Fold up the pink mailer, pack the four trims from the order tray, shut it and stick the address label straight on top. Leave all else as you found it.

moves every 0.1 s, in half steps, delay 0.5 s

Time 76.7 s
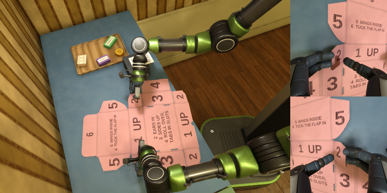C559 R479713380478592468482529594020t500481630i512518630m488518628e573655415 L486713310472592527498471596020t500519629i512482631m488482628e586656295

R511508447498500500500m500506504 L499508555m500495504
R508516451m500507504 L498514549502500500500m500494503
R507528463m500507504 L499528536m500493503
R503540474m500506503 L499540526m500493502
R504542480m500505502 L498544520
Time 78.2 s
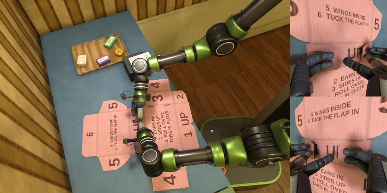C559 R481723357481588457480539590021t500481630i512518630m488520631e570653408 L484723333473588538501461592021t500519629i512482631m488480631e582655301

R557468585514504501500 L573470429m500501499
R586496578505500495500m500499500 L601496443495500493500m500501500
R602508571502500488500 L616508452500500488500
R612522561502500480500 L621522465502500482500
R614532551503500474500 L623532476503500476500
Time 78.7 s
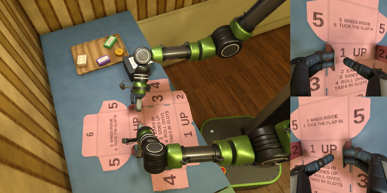C559 R481709370476595478485518597020t500481630i512518630m488519631e578657410 L487709320472595517495481598020t500519629i512482631m488481631e589659301

R616538543503500472500 L622538481503500472500
R616540541504500470500 L622540483504500470500
R618540542502500470500 L624540484504500470500
R614540541502500470500 L622540483502500470500
R599540536503500474500 L605540486501502474500
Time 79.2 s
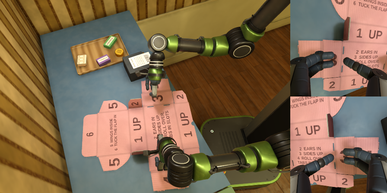C559 R503712385485597481487517598020t500481630i512518630m488518631e596665414 L511712309482597515492483598020t500519629i512482631m488482631e607665300

R576542527504500480500 L580542489502502480500
R546544515502500488500 L548544495502500488500
R521544506 L523544498
R508532502 L506532501
hold
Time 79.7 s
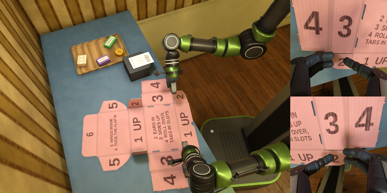C559 R529721394507598483491518598020t500481630i512518630m488518631e610668416 L538721306503598518489483598020t500519629i512482631m488482631e621668302

hold
L502500500
hold
R500500498
Li500500501
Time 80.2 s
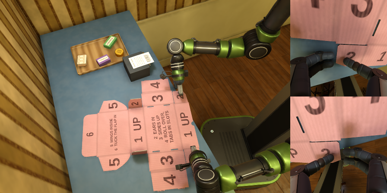C559 R534729396512598484492517598020t500481630i512518630m488518631e612668416 L544729305508598519488482598020t500519629i512482630m488482631e624668303

R501500496 L501500504
R502500492i500500501 L500500510
R503500486 L499500516500502500500
R504500482 L498500520
R503496484 L499496516
R504492493 L500492508500500500500
R503486496 L501486504
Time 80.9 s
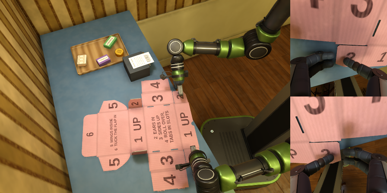C559 R534729396512598484492517598020t500481630i512518630m488518631e612668416 L544729306508598519488482598020t500519629i512482630m488482631e624668303

R503480496m500497499 L501480504
R503474495i500497499m500496498 L501474506i500504499m500504498
R504468491i500496498m500499499 L502468511m500502499
R503462484496500499500i500494498 L501462516504500501500i500506498m500501500
R502458478490500498500 L500458522510500500500i500507497
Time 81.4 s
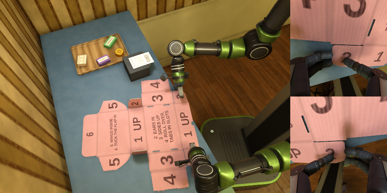C559 R535728393512598484492517598023t500481630i512521632m488521632e613668415 L543728308508598518488483598023t500519629i512479632m488479632e624668303

R504458470484500499500i500492497 L498458530516500501500i500508496m500499500
R505458464478502498500i500489496 L497458536522498502500i500510496
R507462456474502497500i500487496 L497462544526498503500i500512496
R506470450472502497500i500486496 L496470550528498503500i500512497
R507478444476500497500i500489499 L495478554524500501500i500510499
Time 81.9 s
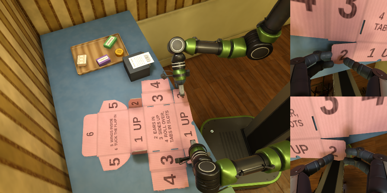C559 R535721391512598482493519598023t500481630i512524633m488518630e613668415 L543720310508598520488481597022t500519629i512476633m488483631e625668303

R505486442480500496500m500501502 L495486556520500500500
R505492442486500497500i500499502m500501501 L493492558i500501502
R507498444i500502503 L495498556i500498503
R509504447i500504503 L497504555504500501500i500496503
R508510449i500505503 L498508553i500495503
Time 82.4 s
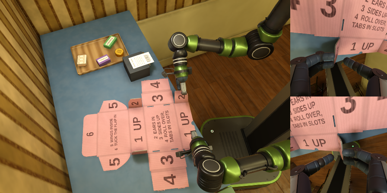C559 R536712381513593465495536593016t500481630i512511626m488517630e614668415 L542712321506593537487464592016t500519629i512489627m488482630e625668303

R507520456i500506503 L497520544i500494503
R504534470i500506502 L498534530i500494503
R502542480i500506502 L500544520i500494502
R504544482i500505501 L498542518
R504540482 L498538518i500497501
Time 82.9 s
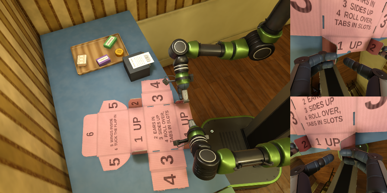C559 R537712370514591461495540591017t500481630i512512629m488518631e615668414 L541712332506591541487460591017t500519629i512487629m488482630e626668304

R503536484 L501534516
R504526489 L502526511
R503512495
R500486508508500502500 L502488492492500500500i500499500
R499458526520498502500 L503458474480502498500
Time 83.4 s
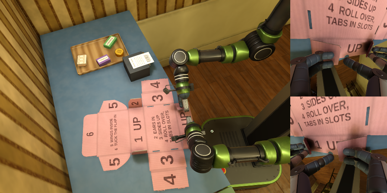C559 R538720364514591461495540591021t500481630i512519631m488518631e614668414 L540720337506591542487459590020t500519629i512481631m488482630e625668304

R497434548532496504500i500499500 L507434453468504498500i500500499
R495420568536496505500 L509420433462504497500
R495430566532498502500 L509430434468502496500i500501499
R498456542i500499499 L506456458i500501500
L504482482492500498500i500501500
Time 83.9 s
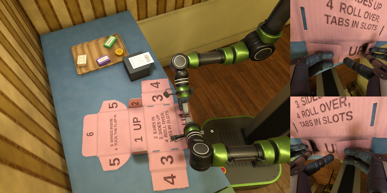C559 R538721364513593465495536593021t500481630i512520631m488518631e614668414 L540721337506593537487464592021t500519629i512480631m488482630e625668305

hold
Ri500499500
hold
hold
hold
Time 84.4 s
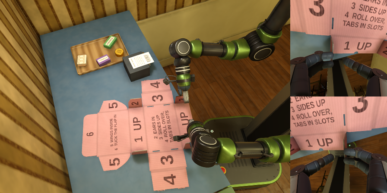C559 R537709376512598483493518598021t500481630i512519631m488518631e614668414 L542709326508598519488482598020t500519629i512481631m488482630e625668304

L500500502
hold
hold
L502500500
hold
hold
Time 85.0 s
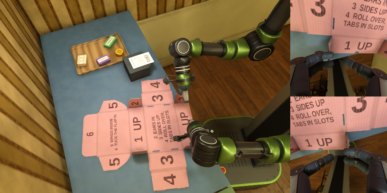C559 R537709376512598483492518598020t500481630i512518631m488518631e613668414 L542709326508598519488482598020t500519629i512482631m488482630e625668304

R483498515500500508500 L491494506495502503500t500509500i500492500m500492500
R464494528499500516500 L477490514489502506500t500517504i500483504m500483504
R442492544497500524500 L463484523482502509500t500524514i500476515m500476515
R431492551497500528500 L453484529480500510500t500521515i500482514m500482514
R431496560498500530500 L445488532480500510500
R438500565498500532500 L440498533482500509500i500494504m500494504
R459508571497500534500 L438512533487502506500
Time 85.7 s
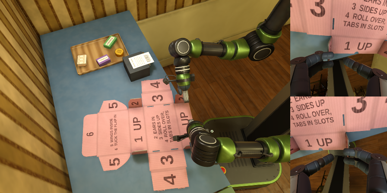C559 R535709377510598484492517598020t500481630i512518631m488518631e613668414 L540709326508598517489484598027t500523630i512479631m488479630e623668304

R479516575497500536500 L441526531493500505500
R494522580497500536500 L446538528
R500526582497500534500 L454546528500500502500
R502534580498500528500 L467550524
R502542574500500520500 L481552523
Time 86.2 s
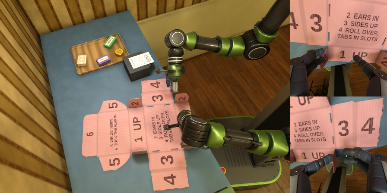C559 R520708389489598481488518598020t500481630i512518631m488518631e611668415 L529707332501600502490498599074t500547645i512455646m488456646e613667306

R500544561500500512500 L493548517
R499540547 L497542514
R498536528 L500534508
R500530512 L501526504
R502528502 L502522500
